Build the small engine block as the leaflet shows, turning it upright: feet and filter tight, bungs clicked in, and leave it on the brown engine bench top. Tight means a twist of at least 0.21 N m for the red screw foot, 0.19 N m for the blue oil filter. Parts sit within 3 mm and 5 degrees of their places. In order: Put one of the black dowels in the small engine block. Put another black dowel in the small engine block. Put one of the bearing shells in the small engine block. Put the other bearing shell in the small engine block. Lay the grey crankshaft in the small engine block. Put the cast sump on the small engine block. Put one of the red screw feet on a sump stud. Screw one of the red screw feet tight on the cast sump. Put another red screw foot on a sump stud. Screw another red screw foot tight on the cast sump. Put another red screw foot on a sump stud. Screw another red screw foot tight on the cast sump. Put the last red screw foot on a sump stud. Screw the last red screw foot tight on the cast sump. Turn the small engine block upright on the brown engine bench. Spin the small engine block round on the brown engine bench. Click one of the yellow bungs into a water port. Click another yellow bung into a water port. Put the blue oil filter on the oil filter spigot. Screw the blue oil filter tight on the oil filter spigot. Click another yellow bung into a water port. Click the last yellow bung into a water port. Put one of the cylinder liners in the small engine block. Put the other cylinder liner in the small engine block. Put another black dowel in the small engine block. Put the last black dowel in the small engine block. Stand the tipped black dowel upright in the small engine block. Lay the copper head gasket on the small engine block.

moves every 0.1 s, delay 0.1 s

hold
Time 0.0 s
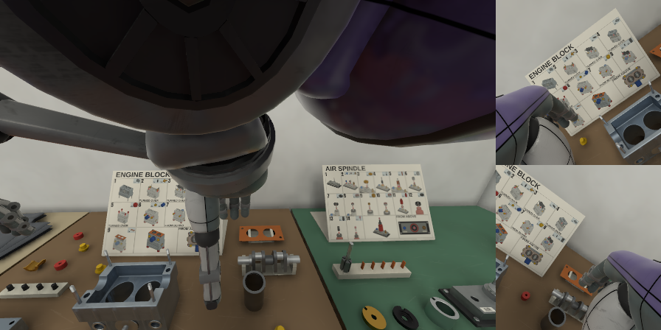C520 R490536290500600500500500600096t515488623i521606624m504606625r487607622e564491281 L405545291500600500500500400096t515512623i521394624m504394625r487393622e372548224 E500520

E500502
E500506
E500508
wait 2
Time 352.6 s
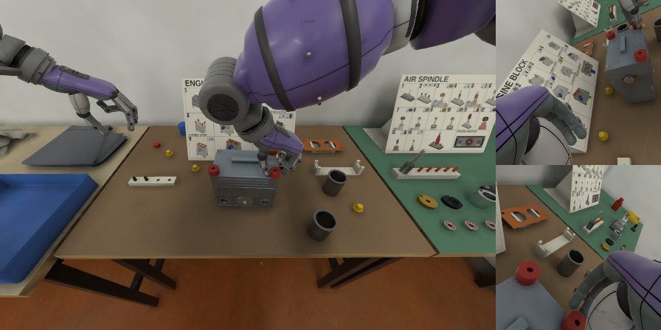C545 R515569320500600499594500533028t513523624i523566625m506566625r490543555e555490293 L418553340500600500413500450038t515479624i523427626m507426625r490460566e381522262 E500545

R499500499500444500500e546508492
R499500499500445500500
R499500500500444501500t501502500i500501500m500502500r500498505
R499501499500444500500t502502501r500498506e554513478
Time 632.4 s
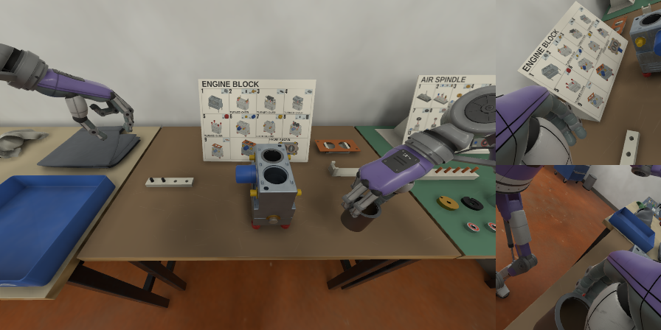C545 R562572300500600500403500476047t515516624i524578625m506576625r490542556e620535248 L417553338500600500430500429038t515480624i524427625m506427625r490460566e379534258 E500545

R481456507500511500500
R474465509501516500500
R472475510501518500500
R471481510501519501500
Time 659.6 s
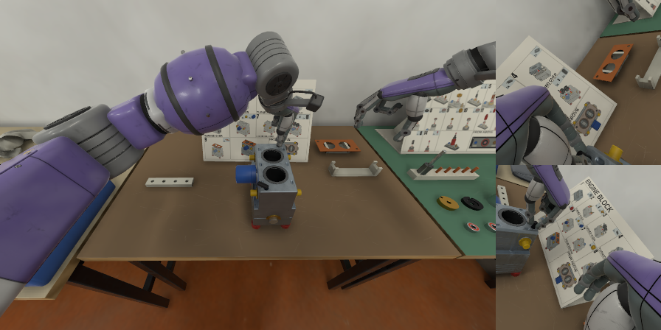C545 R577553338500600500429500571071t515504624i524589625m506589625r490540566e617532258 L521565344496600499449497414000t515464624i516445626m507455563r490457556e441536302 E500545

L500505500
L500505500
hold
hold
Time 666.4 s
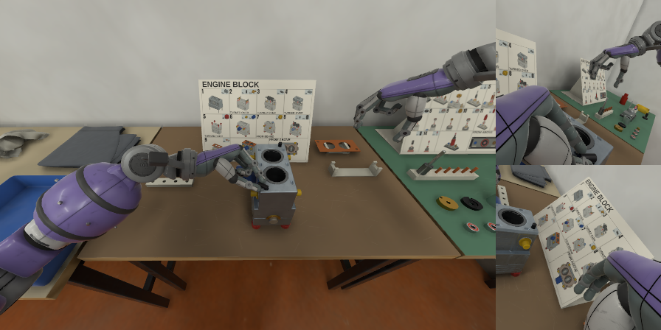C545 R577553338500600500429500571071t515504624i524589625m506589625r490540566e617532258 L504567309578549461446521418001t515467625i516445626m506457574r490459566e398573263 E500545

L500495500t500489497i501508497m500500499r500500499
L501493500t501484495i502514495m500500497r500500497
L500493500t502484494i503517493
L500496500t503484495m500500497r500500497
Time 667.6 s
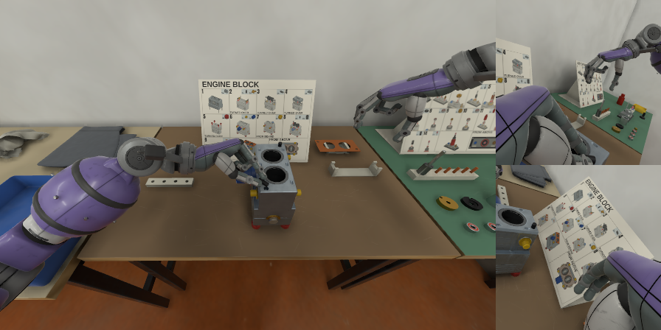C545 R577553338500600500429500571071t515504624i524589625m506589625r490540566e617532258 L504563309575554461442525423000t516464625i516446626m506456565r490459558e399571266 E500545

L502492499515509505500
L502493498515509505500
L503495498515510505500
L503496498516510505500
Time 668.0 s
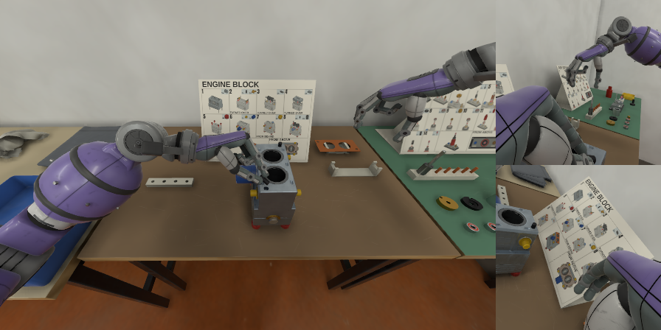C545 R577553338500600500429500571071t515504624i524589625m506589625r490540566e617532258 L504561309567566465432535436000t517464625i516446626m506456564r490458558e401569269 E500545

L503497498516510505500t499493498m500500501
L502497498516510506500
L502498498515510506500
L503498497516510505500
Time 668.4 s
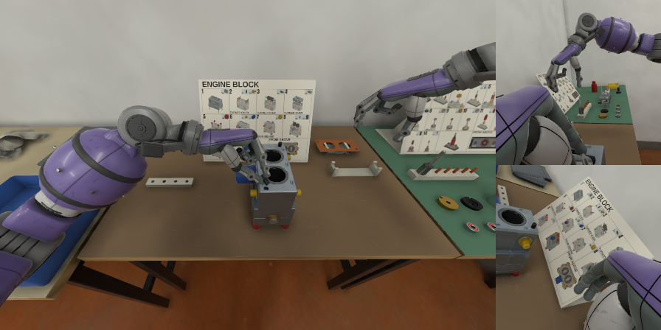C545 R577553338500600500429500571071t515504624i524589625m506589625r490540566e617532258 L505560308555580474419542459000t515464625i516446626m506456565r490458558e404567275 E500545

L503498497516509505500
L502498497516509505500t500493498i501506498r500499500e503490510
L502497497516510505500t500492497i501507497m500500499
L502498497516510506500t501490497i502509497r500499499
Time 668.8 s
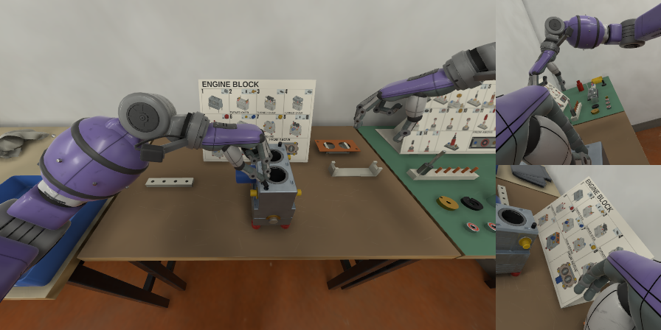C545 R577553338500600500429500571071t515504624i524589625m506589625r490540566e617532258 L506559307547587485413543478000t515461624i517450625m506456565r490458557e406564278 E500545

L503498497515510506500t501489496i502510496m500499498
L502498497515510505500t501488496i502512495
L502498497516509505500t501487495i502513494r500500499
L502499497516509505500t501495498i501505498m500499498r499499498
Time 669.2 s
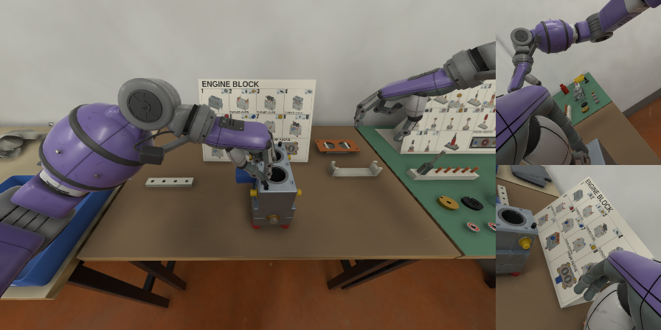C545 R577553338500600500429500571071t515504624i524589625m506589625r490540566e617532258 L506559307539592500408539501000t515460624i517450625m506455563r490457557e408561282 E500545

L502499496516510506500t500498499i500502499m500501500r499500500
L502500496515510506500m500501502r500501502
L502502497516510505500t500498499i500502499m500502504r500502504
L502504497515510505500m500501504
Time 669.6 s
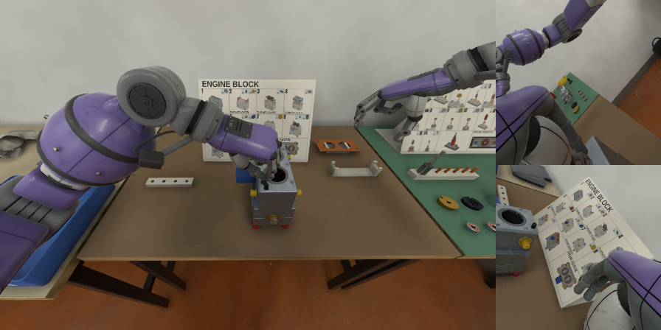C545 R577553338500600500429500571071t515504624i524589625m506589625r490540566e617532258 L507559306532593517407528523000t515461624i517449625m506455564r490458557e410558285 E500545

L502506497515509505500
L502508497514508505500m500500502r500500501
L501507497510506504500
L501504499507504502500
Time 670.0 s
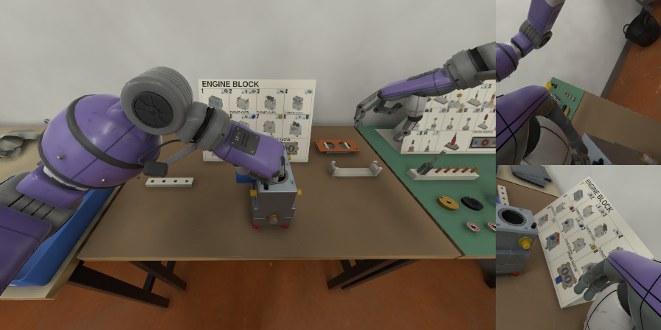C545 R577553338500600500429500571071t515504624i524589625m506589625r490540566e617532258 L508561305529590533409514539000t515461623i517449625m506456567r489459559e411557286 E500545

L500502499503502501500r500500501
L500501500
hold
hold
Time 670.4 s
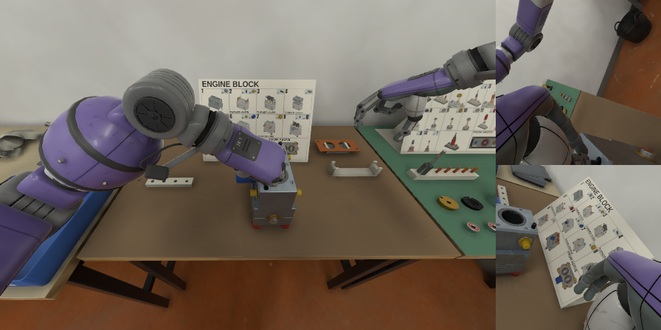C545 R577553338500600500429499571071t515504624i524589625m506589625r490540566e617532258 L508562305528589536410511542000t515461623i517449625m506456568r490459560e411557286 E500545

L500496500
L500492499
L501489499501495500500
L502490499503489501500
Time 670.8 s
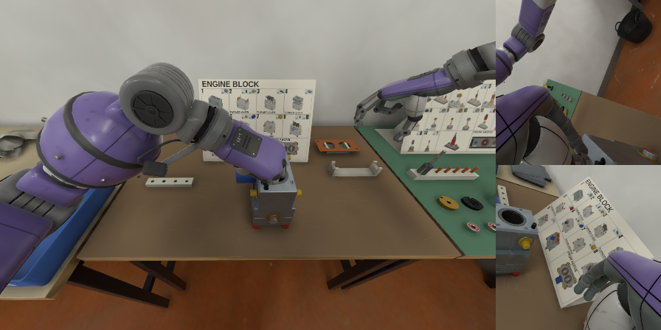C545 R577553338500600500429500571071t515504624i524589625m506589625r490540566e617532258 L508560305528589536410511541000t515461623i517449625m506456568r490459560e411556287 E500545

L502494499503485503500i500503499
L503498499503483503500
L503501499504482503500
L503502499504482502500
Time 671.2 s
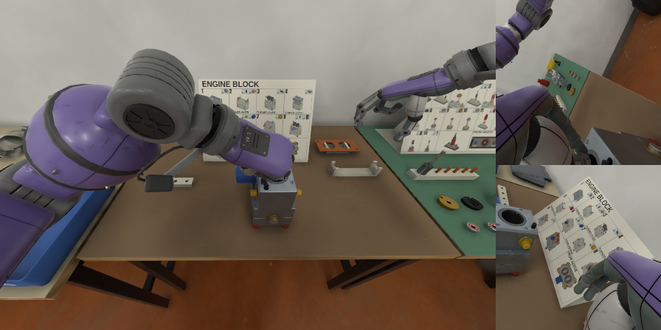C545 R577553338500600500429500571071t515504624i524589625m506589625r490540566e617532258 L509558305516588545402507521000t515461623i517449625m506456568r490459560e413552290 E500545

L503502499504482502500
L503501499504482503500
L503501499503483503500t501497499
L503502500503483502500
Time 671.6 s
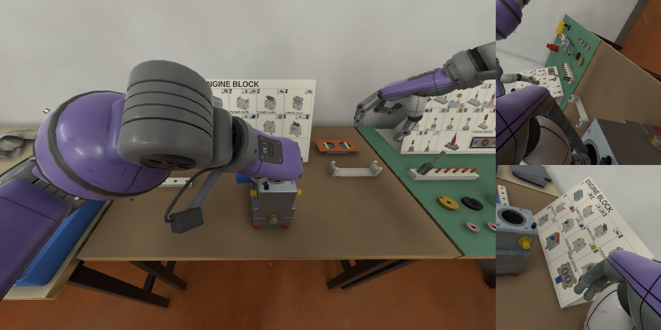C545 R577553338500600500429500571071t515504624i524589625m506589625r490540566e617532258 L509558305499585552400502494000t515461623i517449625m506456568r490459560e419550293 E500545

L503502500504483502500
L503501499504484502500
L502501500502488502500
L501501500501493502500
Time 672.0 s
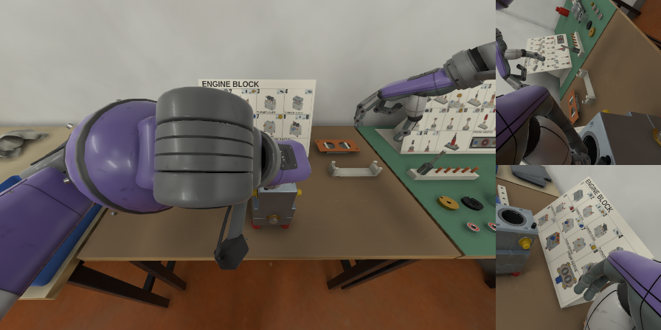C545 R577553338500600500429500571071t515504624i524589625m506589625r490540566e617532258 L510559305484583554404501471000t515461623i517449625m506456568r490459560e429548298 E500545

hold
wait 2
Lt500499500i500500501
Lt500509502i499486503m500500501
Lt500526504i498472504m500500503r500501502
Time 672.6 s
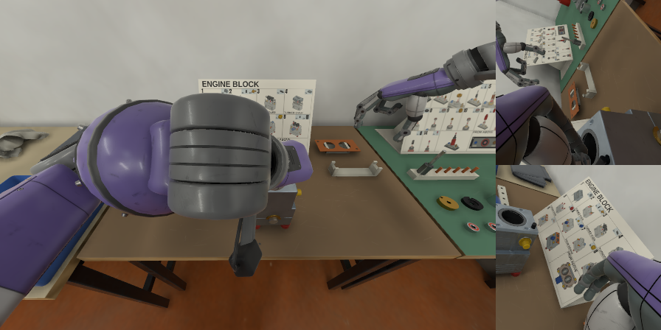C545 R577553338500600500429499571071t515504624i524589625m506589625r490540566e617532258 L510559305481582554406500467000t515461624i517448626m506456568r490459560e433547299 E500545

Lt500543501i498453499m500500505r501501504
Lt501539499m500500502r501501505
Lt501526496i501477496m500500502
Lt500514497i501487497m500500503r500500502
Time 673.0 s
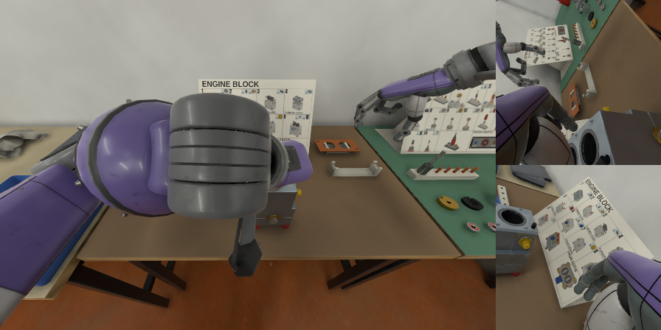C545 R577553338500600500429500571071t515504624i524589625m506589625r490540566e617532258 L510559305481582554406500467061t516506625i515403626m506456572r490460565e433547299 E500545

Lm500500503
Li500493498
Lt500497501i499500500
Lt500491501i500507501
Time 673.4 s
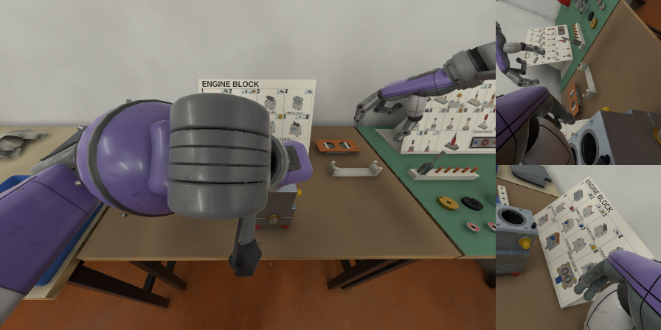C545 R577553338500600500429500571071t515504624i524589625m506589625r490540566e617532258 L510559305481582554406500467070t515512623i515396624m506456574r490460566e433547299 E500545

Lt500486501i500512501
Lt500488499i500512499
Lt500491495i500511493
Lt500491489i500512485
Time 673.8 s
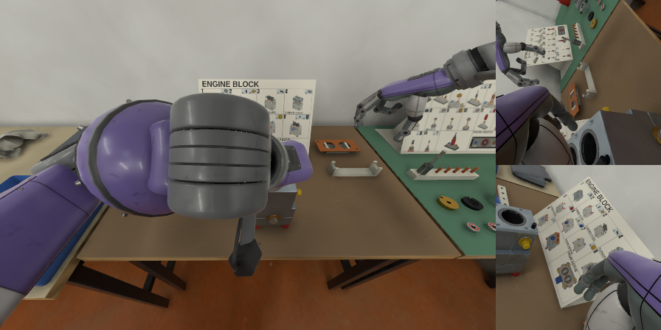C545 R577553338500600500429499571071t515504624i524589625m506589625r490540566e617532258 L510559305481582554406500467049t515497624i515410625m506456574r490460566e433547299 E500545

Lt501489484i501511484
Lt501490487i501509489
Lt501488492i501510496
Lt501489497i501510499
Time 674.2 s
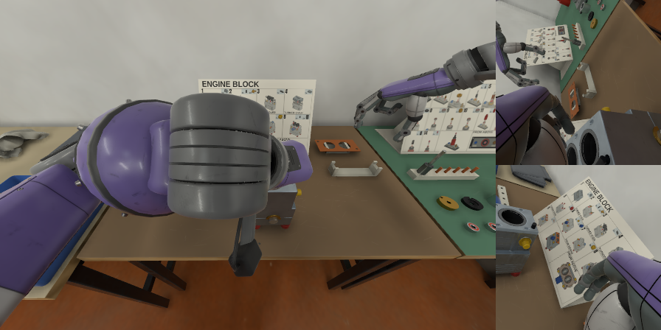C545 R577553338500600500429499571071t515504624i524589625m506589625r490540566e617532258 L510559305481582554406500467027t516483608i516426608m506456574r490460566e433547299 E500545

Lt501490499i501505500
Lt501493500i501505500
Lt499503499i500502499m500500499
Li500503500m500501500
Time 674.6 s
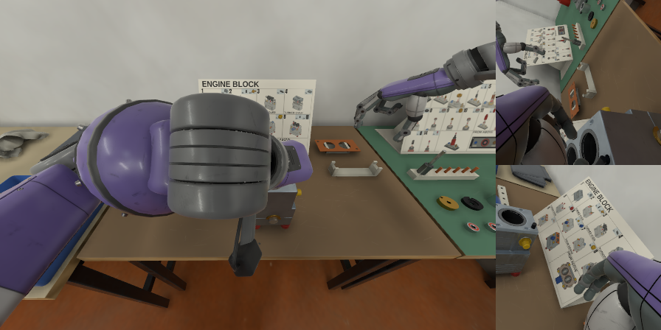C545 R577553338500600500429499571071t515504624i524589625m506589625r490540566e617532258 L510559305481582554406500467013t517473607i517433608m506456574r490460566e433547299 E500545

Lt500500499m500501500
Lm500500501
Lt501496500m500499500
Lt500501500i500501499
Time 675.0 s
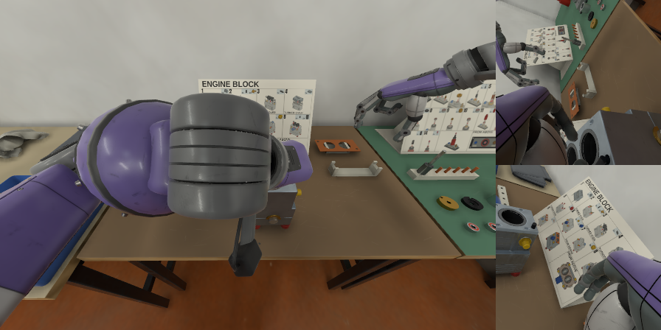C545 R577553338500600500429499571071t515504624i524589625m506589625r490540566e617532258 L510559305481582554406500467013t517474606i517434608m506457574r490460566e433547299 E500545

Lt500498499i501504498m500500498r500500499
Lt500498501i500500499m499500500r499500500
Lt500498500i500501500m499500500
L500501501t500499501i499498501m500500501r500500501
L500503501
L499505502
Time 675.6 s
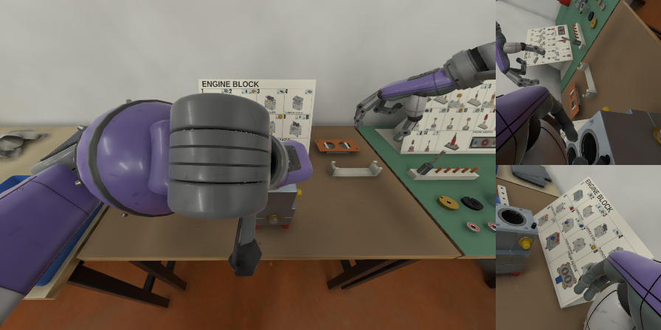C545 R577553338500600500429499571071t515504624i524589625m506589625r490540566e617532258 L510559305481582554406500467011t517472606i518436607m506457574r490460566e432548299 E500545

L499505502
L499505502
L499506502
L499505502
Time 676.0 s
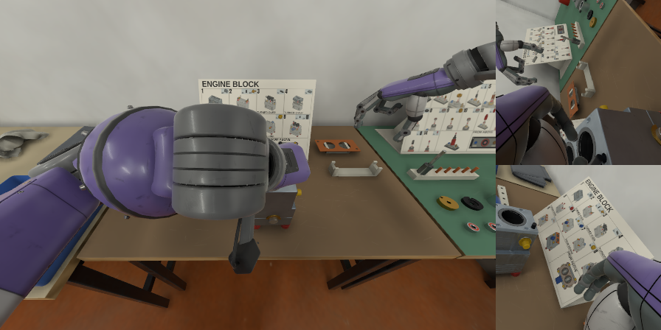C545 R577553338500600500429499571071t515504624i524589625m506589625r490540566e617532258 L509561306481582554406500467011t517472607i517435608m506457574r490460566e431549298 E500545

L500505502
L500505502
L499505502
L499503501
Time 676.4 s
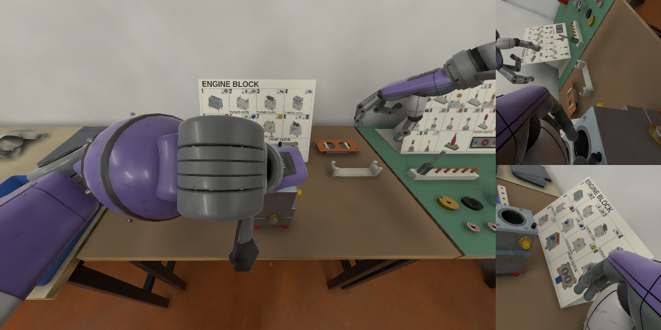C545 R577553338500600500429499571071t515504624i524589625m506589625r490540566e617532258 L509564307481582554406500467011t517472607i517435608m506457574r490460566e430550297 E500545

hold
hold
L498505504501499498500
L496510507501499497500e487505494
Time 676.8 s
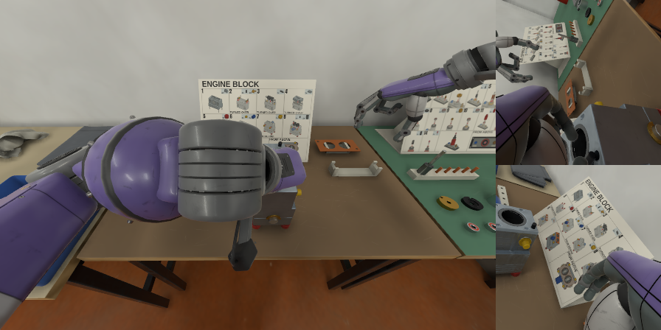C545 R577553338500600500429499571071t515504624i524589625m506589625r490540566e617532258 L509564307481582554406500467011t517472607i517435608m506457574r490460566e430551297 E500545

L495511507501499498500
L496509505
L498509503500500499500
L500507502
